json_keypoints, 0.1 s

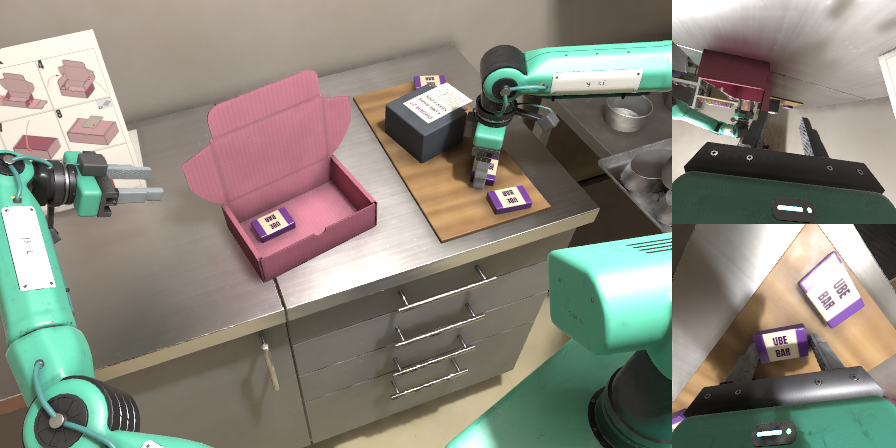R 521 -328 25, 0 0 -100, -58 82 1, 75. L 768 215 134, -7 -86 -50, 100 -8 0, 48. Base. Camera 48 333 786, 54 -36 -76, -60 -80 -4
{"right": {"points": [521.6, -328.3, 145.5, 548.7, -366.6, 25.2, 493.8, -289.0, 25.7]}, "left": {"points": [777.2, 318.6, 194.3, 802.0, 212.3, 134.0, 734.5, 217.9, 134.3]}, "base": [0.0, 0.0, 0.000]}

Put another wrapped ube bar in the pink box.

{"right": {"points": [520.8, -327.5, 145.5, 547.5, -365.4, 25.6, 494.4, -290.2, 25.4]}, "left": {"points": [777.2, 318.7, 194.2, 802.1, 212.4, 134.0, 734.6, 218.0, 134.3]}}
